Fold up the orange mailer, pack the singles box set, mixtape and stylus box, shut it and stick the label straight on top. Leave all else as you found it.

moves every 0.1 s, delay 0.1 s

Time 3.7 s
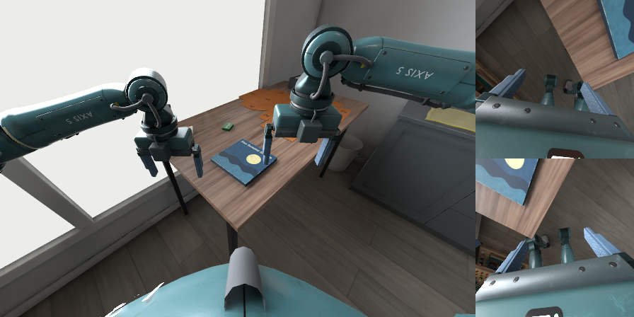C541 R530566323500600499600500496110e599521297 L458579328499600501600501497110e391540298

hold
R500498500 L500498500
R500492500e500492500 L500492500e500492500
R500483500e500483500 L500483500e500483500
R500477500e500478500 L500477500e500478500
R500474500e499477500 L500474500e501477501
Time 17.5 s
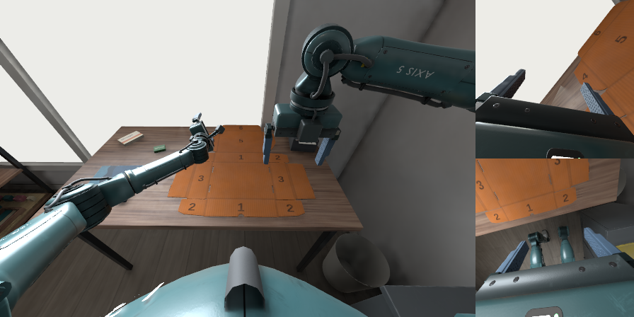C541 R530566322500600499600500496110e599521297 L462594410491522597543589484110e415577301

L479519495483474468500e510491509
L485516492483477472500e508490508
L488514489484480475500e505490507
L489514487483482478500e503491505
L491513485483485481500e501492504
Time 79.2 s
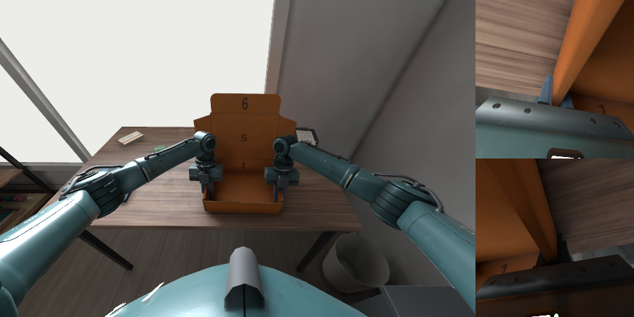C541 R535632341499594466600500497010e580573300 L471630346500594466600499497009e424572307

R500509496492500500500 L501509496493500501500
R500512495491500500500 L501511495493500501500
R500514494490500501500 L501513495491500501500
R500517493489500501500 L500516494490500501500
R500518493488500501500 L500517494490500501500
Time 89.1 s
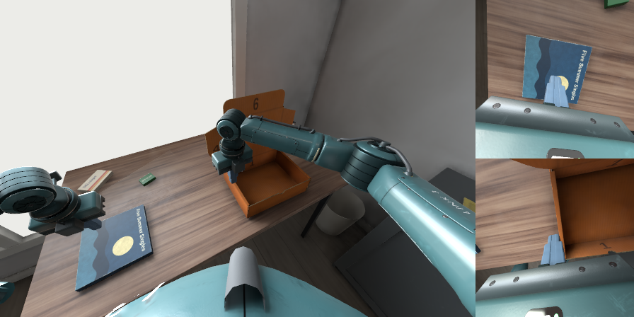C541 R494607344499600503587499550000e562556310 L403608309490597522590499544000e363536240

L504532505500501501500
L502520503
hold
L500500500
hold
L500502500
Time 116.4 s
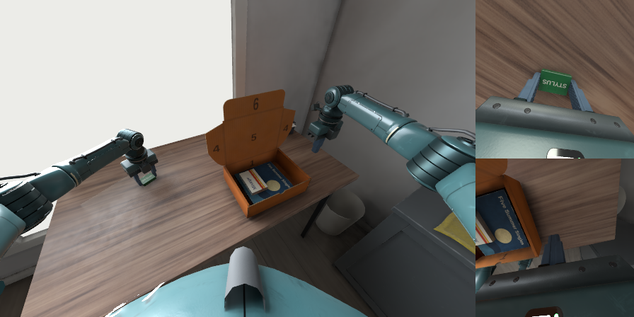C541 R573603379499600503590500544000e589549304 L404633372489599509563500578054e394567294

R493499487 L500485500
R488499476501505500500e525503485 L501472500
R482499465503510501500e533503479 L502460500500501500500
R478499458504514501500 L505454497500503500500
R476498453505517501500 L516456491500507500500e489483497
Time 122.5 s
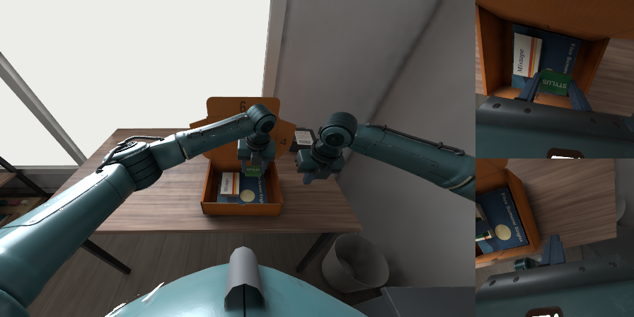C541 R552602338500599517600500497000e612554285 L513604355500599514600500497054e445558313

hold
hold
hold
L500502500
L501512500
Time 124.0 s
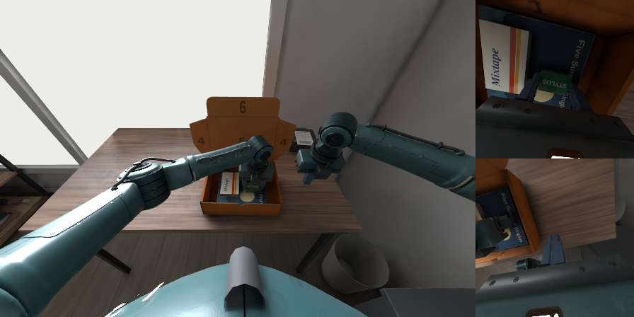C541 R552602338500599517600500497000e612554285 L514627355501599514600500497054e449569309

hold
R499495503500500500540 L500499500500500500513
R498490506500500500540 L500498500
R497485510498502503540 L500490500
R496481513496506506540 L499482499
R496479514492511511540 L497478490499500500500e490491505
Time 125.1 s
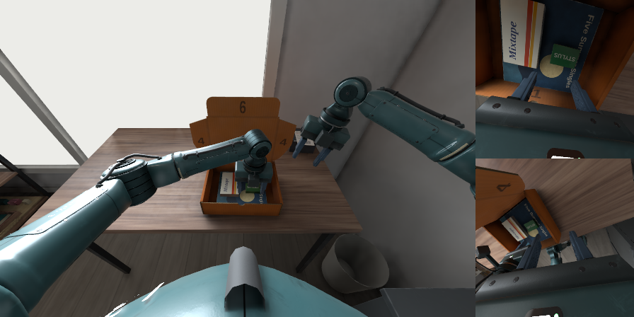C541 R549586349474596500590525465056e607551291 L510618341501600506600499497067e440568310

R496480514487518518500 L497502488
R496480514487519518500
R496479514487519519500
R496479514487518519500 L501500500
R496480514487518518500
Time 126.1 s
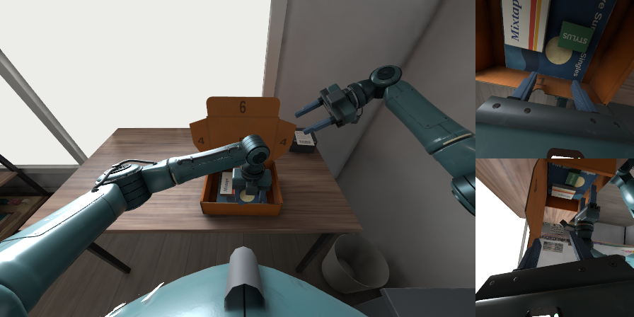C541 R544563365415552502516530406056e604554293 L509619335500600500600500497067e438570309

R489488519487519518500
R488491519488519518500
R489494517489517517500
R490496515490514514500
R491497512494508509500
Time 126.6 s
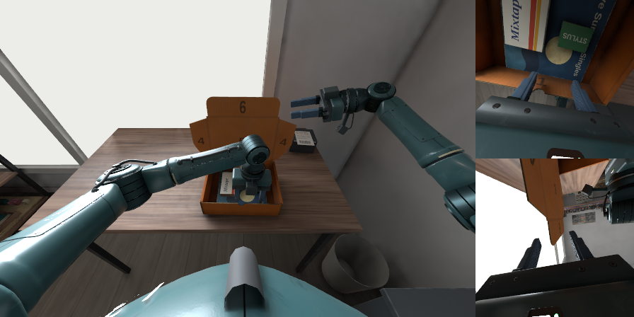C541 R538557375406524524476505403056e604562290 L509619335500600500600500497067e438570309

R493498509498503504500
R496499505
hold
hold
hold
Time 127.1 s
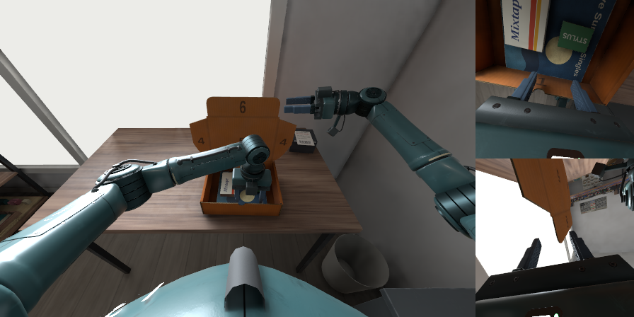C541 R535556379406518530469497405056e602563291 L509619335500600500600500497067e438570309

R495502502500501500460 L500500499
R490503504500501500460 L500500498
R484503505500500500460 L500500497
R482503506500500500460 L500500497
R487503503504498499464 L499500497
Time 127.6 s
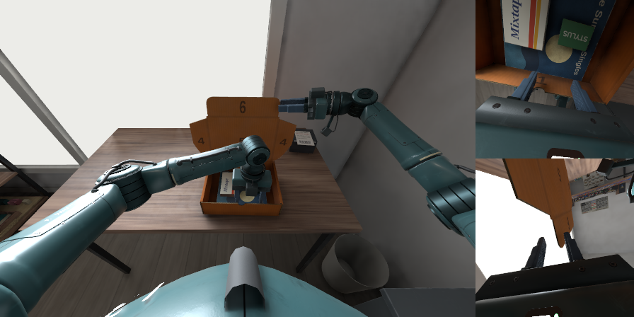C541 R530557381406517531468497405031e600564293 L509619334500600500600500497067e438570309

R493502499510495499500
R498501494522490497500 L500500499
R499502490533485495500
R499505489538485493500e492504504
R499507490540488492500e496504500
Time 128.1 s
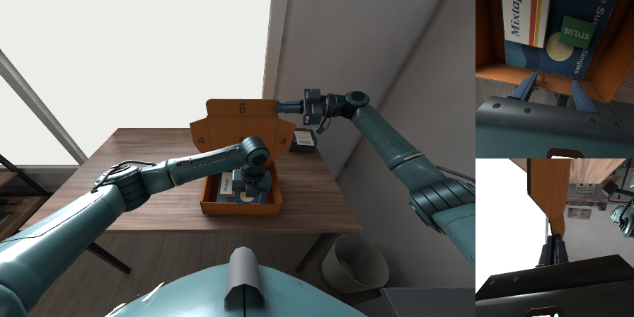C541 R527558378403513519486535407004e595567295 L508619333500600500600500497067e437571309

R500509491542493493500e500512494
R500511492543498496500e503520488
R500512493543500498500
R500513495542500498500
R500514497541500498500
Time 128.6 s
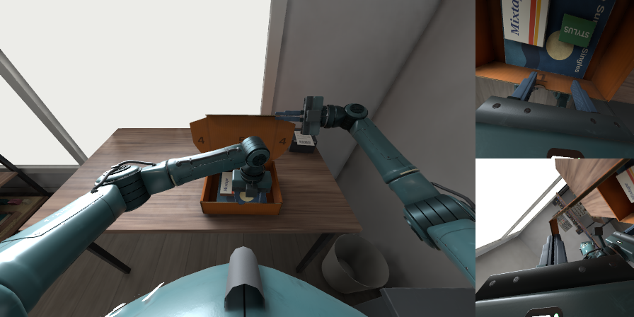C541 R527562374402508519498588452002e594574292 L508619333500600500600500497067e437571309

R500514498541501498500
R500515500541501498500
R500515503541501498500
R499514505541501498500e484507503
R499513506540501498500
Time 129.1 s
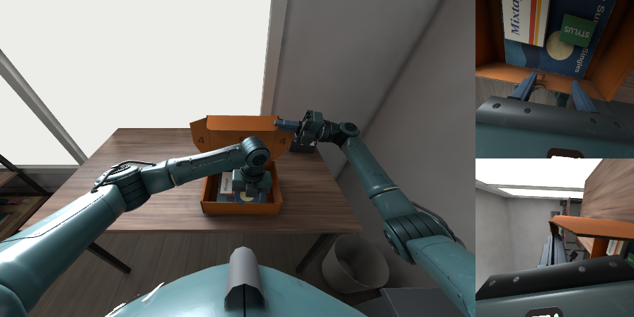C541 R527569373402493519500594535002e587584288 L508619333500600500600500497067e437571309

R499511506534501498500
R499509506526501498500
R499506504515501499500
hold
hold
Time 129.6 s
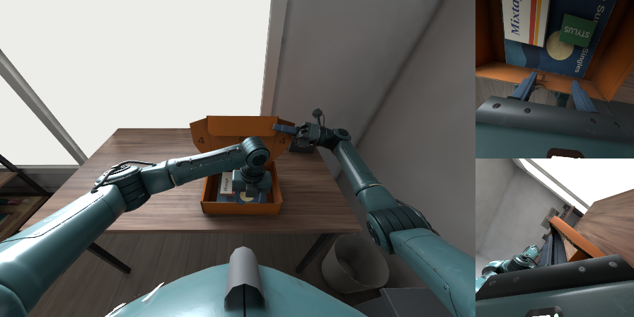C541 R528573376402486515502567574002e580584292 L508619333500600500600500497067e437571309

R499501500496501500510 L500500500499500500460
R499500499491501500500 L500498501499500500460
R499499498487501500500 L500486504500500500460
R501498497484500500500 L497472508501500500460
R508498496482500500500 L485462514503501499460
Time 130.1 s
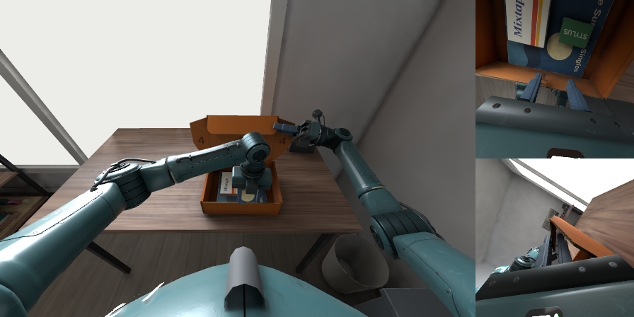C541 R527572375402489517502576564012e582585291 L508615335500600500600500497044e438570310

R516498495481500501500 L471458519506502498460
R523498494482500501500 L457465523512504497500e453480500
R528498493486501500500 L446476523518506496500e439487490
R532499493494503496500 L440483523521506496500e433493480
R534501494502505491500e527493485 L440484523521506495500
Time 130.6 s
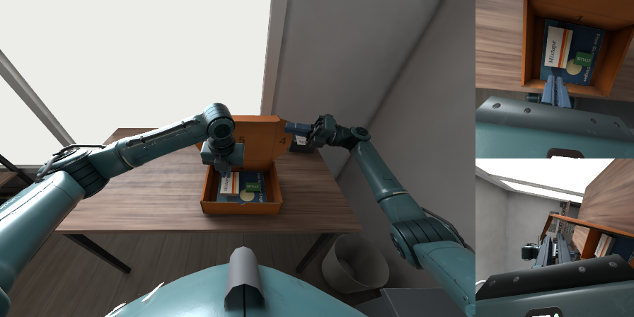C541 R538571371402494521503592540012e590585286 L487596346506597523599496489000e418560309

R535505497508509484500 L442484525521506495500
R534507501511513479500 L442484527521506495500
R532509507513515476500 L446483534522507495500
R531513512514515475500 L451482542522507495500
R525514518513514476500 L460483548522506495500
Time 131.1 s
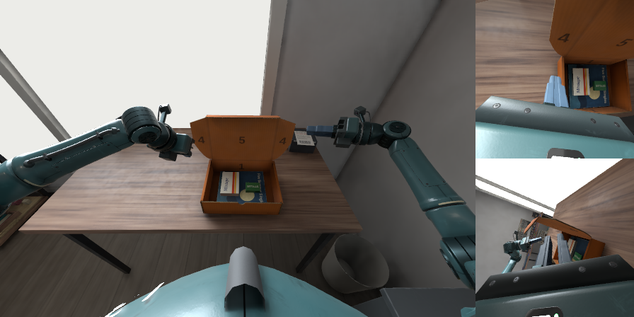C541 R557574372412522543543575550012e605581276 L456587362520578559597494475000e385558290

R518514523513515475500 L468483552522506495500
R504510528513515475500 L487487554522506495500
R493506529513515475500 L506491554521506496500e514512513
R486502527514515476500 L518496543516505496500e519512518
R484500522513514477500 L520499528511503497500e518511516
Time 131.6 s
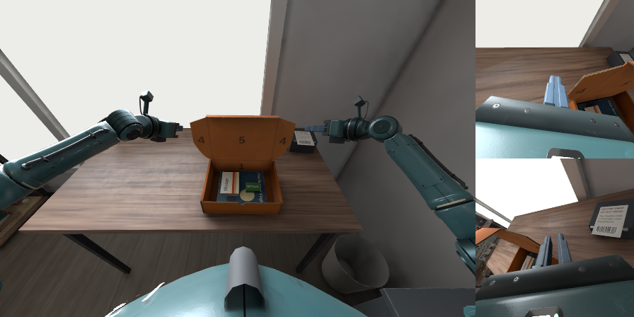C541 R561580384441541569580537547012e609577275 L446579388532550580593499464000e382560285

R486499516511512480500e491499512 L515501515506501498500
R491499512509510484500 L508501506
R496499506506506490500
L501500500500500500500
R501500500
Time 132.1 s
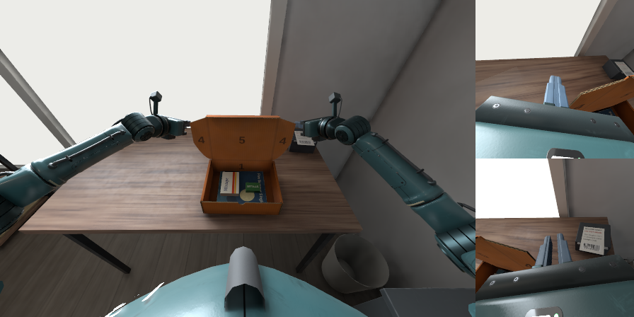C541 R555580392470541586594500533012e604577280 L452579396536541584592500461000e387563289

hold
R500500501500500500488 L501500500
R496500502 L505500502
R491500503 L509499504
R487500501 L511499502
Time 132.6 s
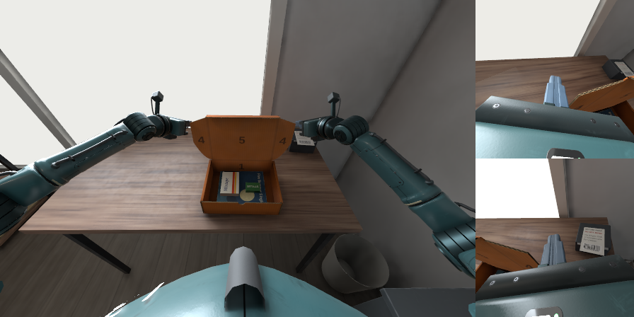C541 R554580393470541586594500533000e604578281 L453579396536541584592500461000e388563290

R485500498 L512499497
R489500489 L508500488
R494501482 L503500481
R499500479 L500500479
R500501479 L501501480
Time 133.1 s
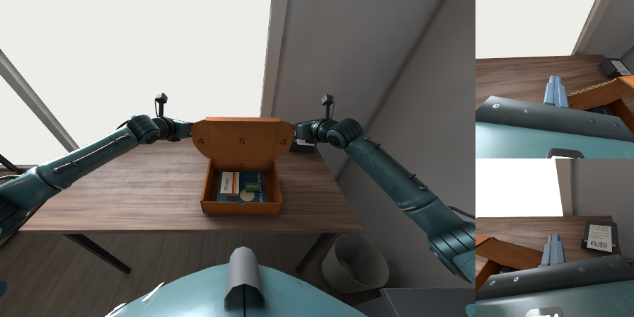C541 R548580388470541586594500533000e602580280 L457578391536541584592500461000e388565289

R498502481 L502502481
R496503483 L504502482
R493502484 L507501483500500500500
R490501485 L511501484
R484500486 L517500486
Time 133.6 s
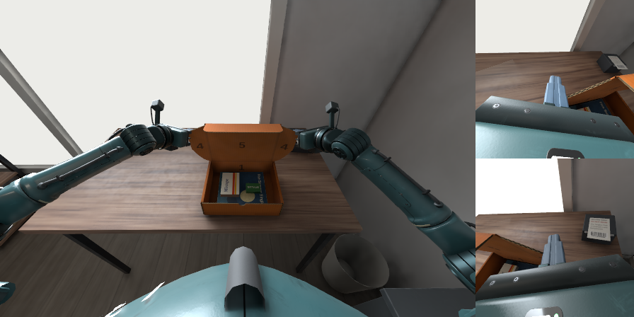C541 R548581378471541586595499532000e606582274 L458579381535541584592501462000e384566284

R478500487 L522500486
R477501490 L522501489500501499500
R477501493499498501500 L521501492498502500500
R481501496495493501500 L517501496494508500500
R486501499491487501500 L513502498490514499500
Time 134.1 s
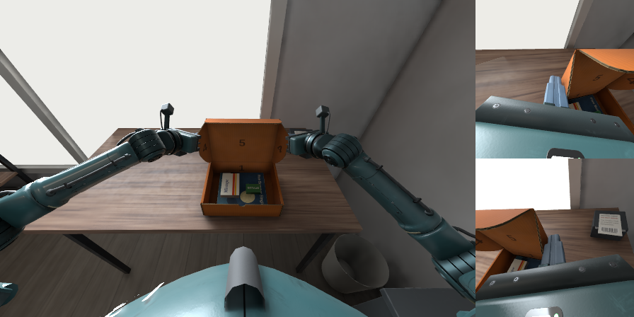C541 R539581372469541586594500534000e603585274 L466579375536542583592500460000e386569285

R491501500488482502500 L508502499487518498500
R493501499486480504500 L508502498485520497500
R492501500487479505500 L508502498487521496500
R492501500490480505500 L509501498490521495500
R493501501494484504500 L509501499494516495500e507498508
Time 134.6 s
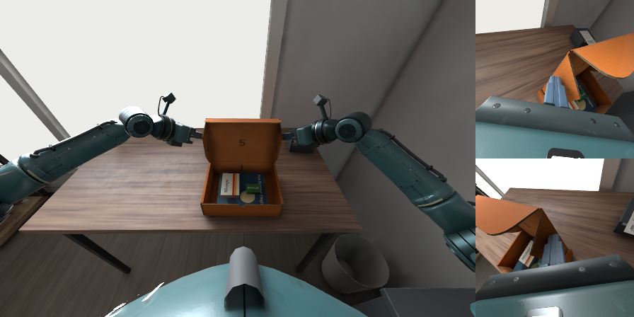C541 R534581372441556558577516562000e606575280 L470580375563556554572484433000e385559289

R494500501497489503500 L508500499497511497500
R495500500499494502500 L506500499499506498500
R496500500
hold
hold
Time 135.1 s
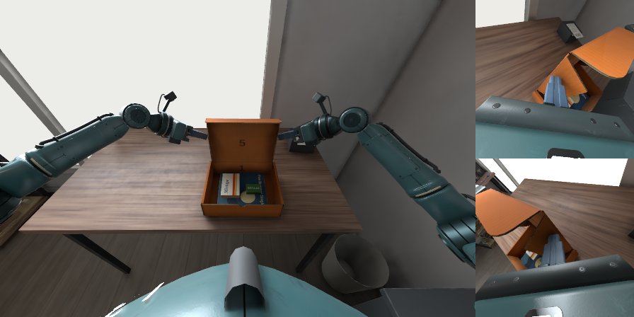C541 R533581372432556548567521571000e604574283 L471580375571555543562479425000e387559291

R497502493499499501500 L503502492498501500500
R497504485496499501500 L503504484496501500500
R497509477494500500500 L503508475493500500500
R497513472492500500500 L503512470491500500500
R497517471491500500500 L503517468491501500500
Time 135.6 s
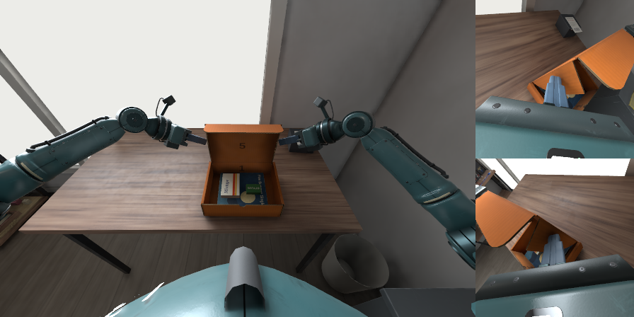C541 R533583366432558545567525570000e607574280 L471581369571558540563475426000e385559289

R497520472490499501500 L503520469490501500500
R497523474490499500500 L503523471490501500500
R498526476490500500500 L502525474490501500500
R498528477490500500500 L502528475489501501500
R499529480490500500500 L501530478490500501500
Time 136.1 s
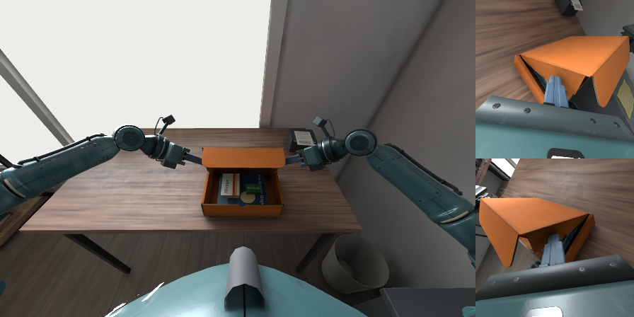C541 R533592351431564534566537565000e611576273 L471591354571563530562463431000e380560283

R499531483491500500500 L501531481490500500500e499505496
R499532486491500500500 L500532484490500500500
R500531489491500500500 L500530488491500501500
R499528492492500500500 L501528490492501501500
R499520495495500499500 L501520494494501500500
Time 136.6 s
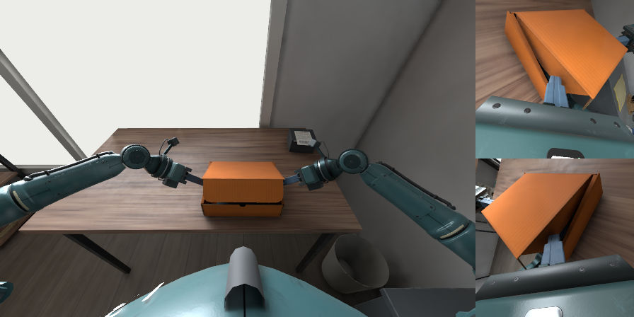C541 R533609342431569522566548557000e612579268 L471608345571568518562451439000e380563280

R499511498497500499500 L501511497
hold
L501502499
hold
hold
R506500500500500500540 L494500499
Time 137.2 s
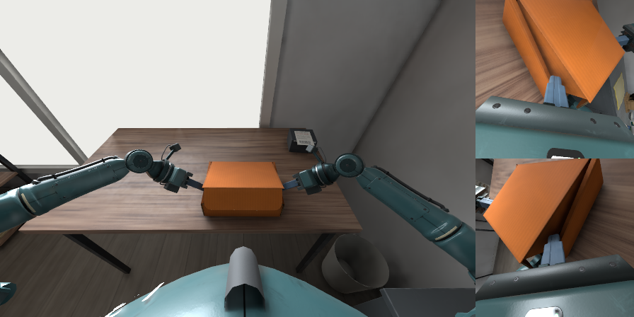C541 R533613341431570519567550555000e611581268 L471611344571569515562448441000e381565280

R515498499500500500540e509492495 L486498499
R523494499501499499540 L477497503499499500500
R529488498502498497540 L473495509498498500500
R529476495505495492534 L478495524496495499500
R523464491509491487500 L486495539494491498500
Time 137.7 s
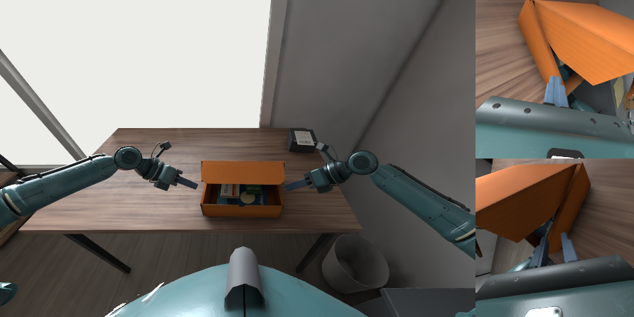C541 R540611341432571519567549557025e616576265 L463610345571569515563448442000e378563277

R513456488511489483500 L492496548492489498500e520501527
R503453486512489482500 L496497552491488498500e525500531
R490452485512488481500 L500501554491487498500e532502534
R479455486511488482500 L506507552491487498500e538503533
R470458487511488482500 L514511549492487498500
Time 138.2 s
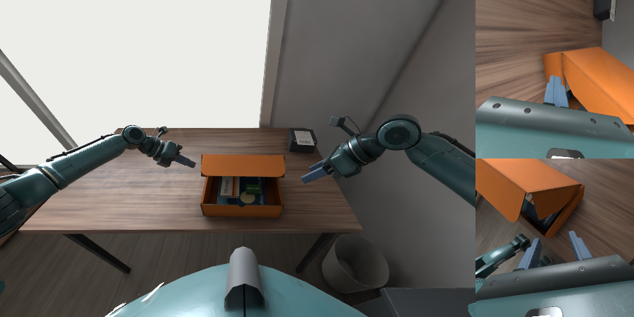C541 R547587333453585524563513577055e621563267 L458608371571568518569437465000e390564291

R463463489512488482500 L521515543492487498500
R457470494512488482500 L531518529492487498500
R452477498512488482500e455475553 L539519515492487498500
R448485502512488482500e452462548 L538516503494490499500
R447491505512489482500e449457541 L530512497497494500500
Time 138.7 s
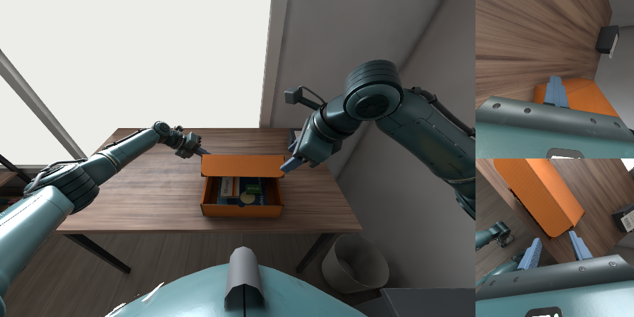C541 R526569329477590536542475587055e603554293 L471616389570568523571430493000e413567305

R447494506512489482500e446454533 L516507497499497500500
R447495507512488482500e443450524 L507502498
R450497506510489484500e443462517 L502501499
R457498505508491487500e448477510
R472498503505494493500e468491505
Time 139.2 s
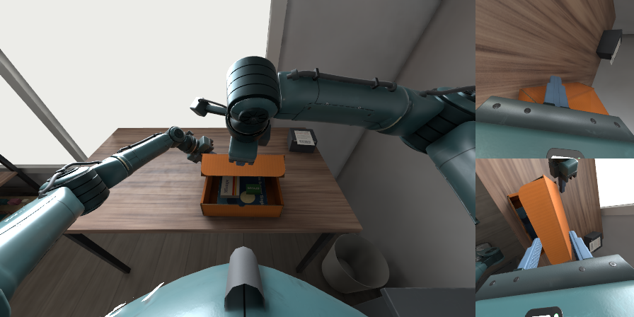C541 R498565333498585553510447584055e573530310 L480620388569568525571429499000e416569305

R486500502502497497500e485499502
R495500501
hold
R500500500500500501500
hold
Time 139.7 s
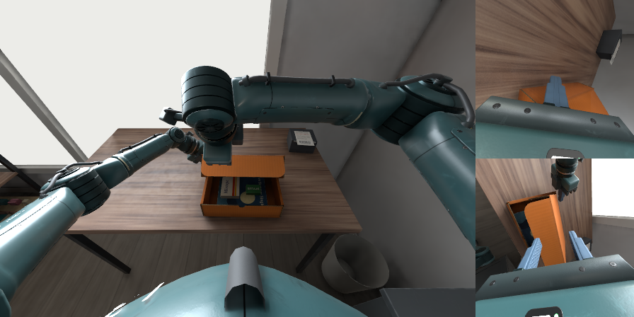C541 R490565334501582557501443582055e563528312 L480620388569568525571429499000e416569305

R500501502
R500507509 L500500498
R500515516 L500500496
R501523520500501500500 L500500495
R500528519 L500500493500501500500
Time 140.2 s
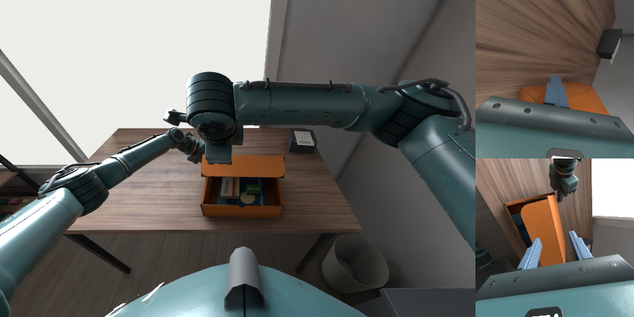C541 R490568337501582557501443582055e564530312 L480620388569568525571429499000e415569305

R500525512 L500500493
R500520505 L500500494
R500516501 L501500495
R500515499
R500516497
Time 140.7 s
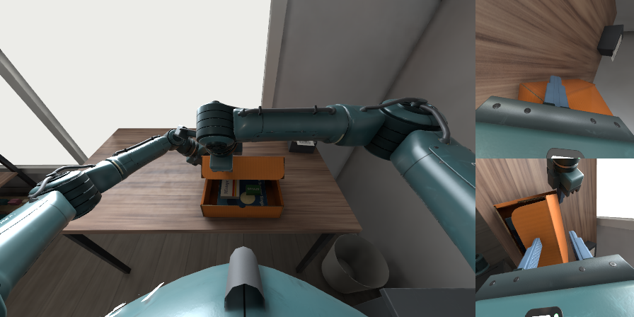C541 R490581343501582557502443582055e564537312 L480620385569568525571429498000e411570303

R500518495
R500519495
R500519496
R500519497
R500518498e498505500
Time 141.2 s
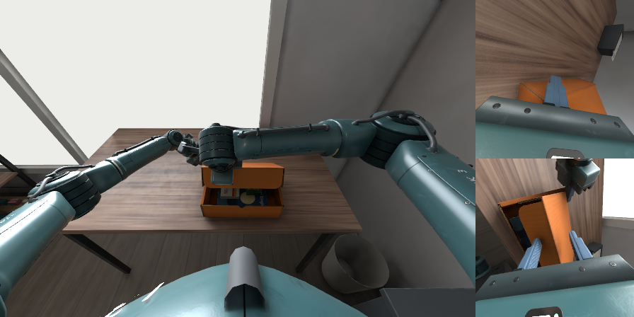C541 R490590340501582557502443582055e564542312 L480620384569568524571429498000e411570303

R499518498
R500518499
R500519499
R501519498
R500520497
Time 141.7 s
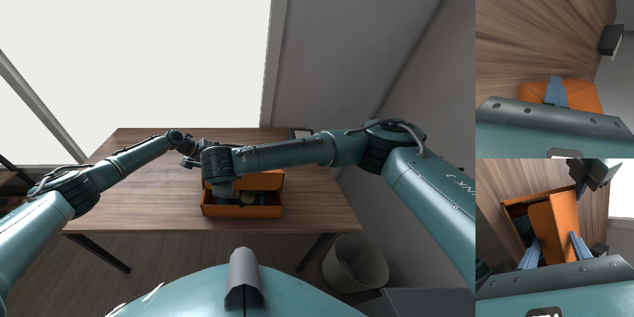C541 R490598339501582557502443582055e563545312 L480619384569568524571429498000e411569303

R500520497499501500500
R500518497497500500500
R501515496494500500500
R501510494490500500500
R500505492487500500500
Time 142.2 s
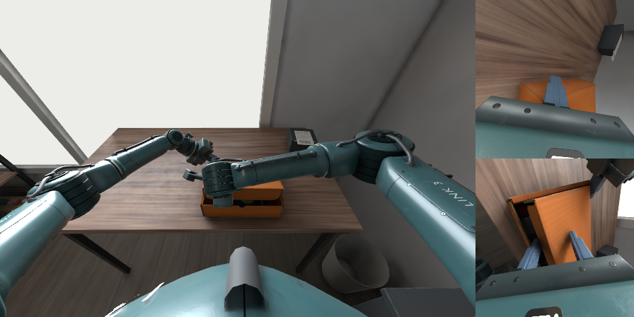C541 R490608336501584554502446584056e563551311 L480619384569568524571429498000e411569303

R500503490485500501500
R500503490486500501500
R500506492490500500500
R500510494494501500500
R500513496497500500500
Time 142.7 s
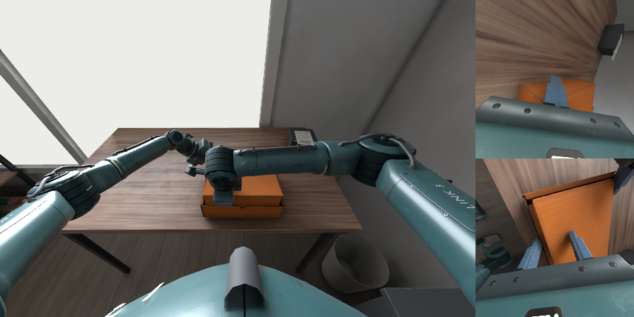C541 R490610332501594534502466594055e564552311 L480619384569568524571429498000e411570303

R500515498
R500515499
R500514500
R500510500
R500506500
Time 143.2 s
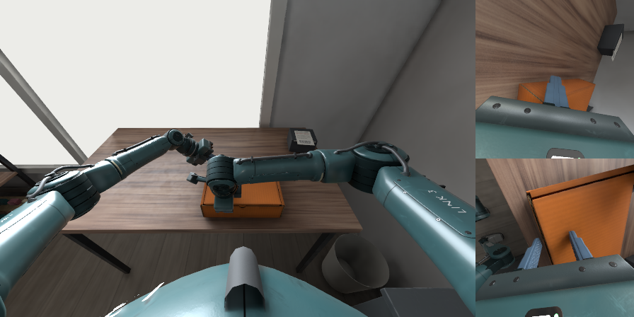C541 R490617331501595531502469595055e563556310 L480619384569568524571429498000e411569303

hold
hold
hold
R500496500499500500479 L500495501
R500489500500500500500e500491502 L499489502
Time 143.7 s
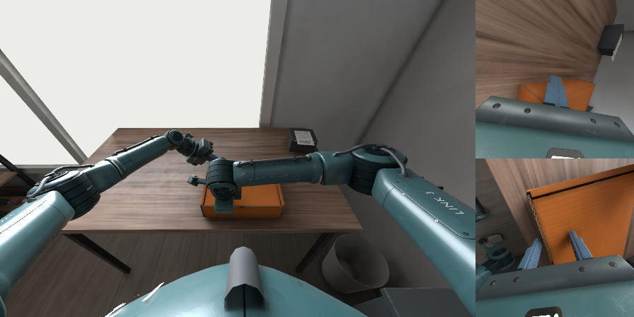C541 R490619331501595531502469595054e563557310 L480619384569568524571429498000e411569303

R501476502502500500500 L499482502
R503465503505500500500 L498478501e494486504
R512458510512499501500 L496477499502501502500
R522459517519498502500 L494477494505504504500
R534472526523498502500 L492480489509507508500
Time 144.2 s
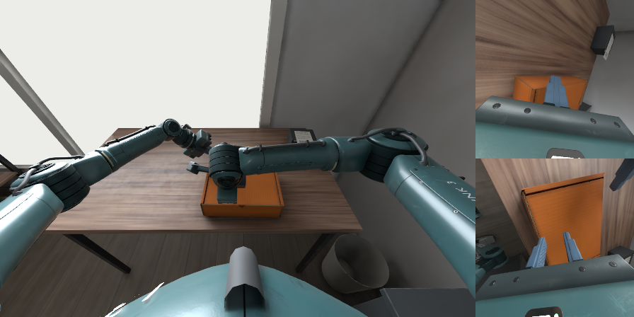C541 R493603334499590543501457590034e567549311 L479609384568569525572431495000e408564304

R541486532524497502500 L490484486513510512500
R544495535525497501500 L490489483515512514500
R546499535525497501500 L489491481516512514500
R547500535525497502500e544506476 L488493480517512514500
R547499535525497502500 L489494481516513514500
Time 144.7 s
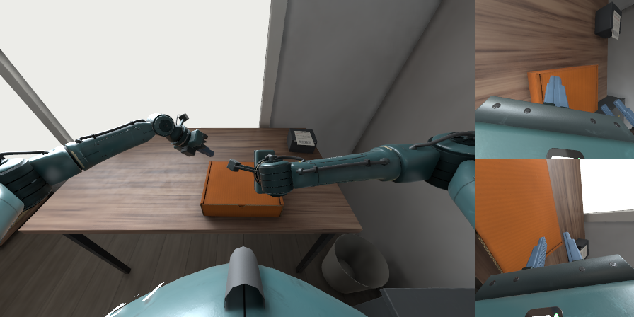C541 R516597351493561579500421561034e590546304 L474601375556576533582455464000e396557299

R545499535525497501500 L490494484516513514500
R546500535525497501500 L491496486516512514500
R547500535524497502500e524514475 L494497488515512513500
R546499534521498502500e517512480 L496498492513510512500
R545500534514498501500e512505486 L497499496509506508500
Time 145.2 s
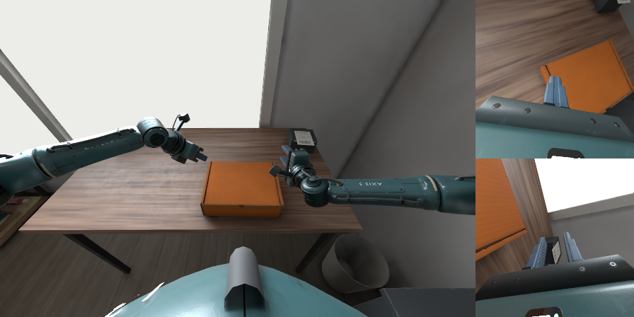C541 R542597371487520597501402520034e609553289 L469598367545577545578492437000e387553294

R546500535507499500500 L498500498504503503500
R546499536 L499500499501501501500
R546501535501500500500
R545505533
R541512530e495507503
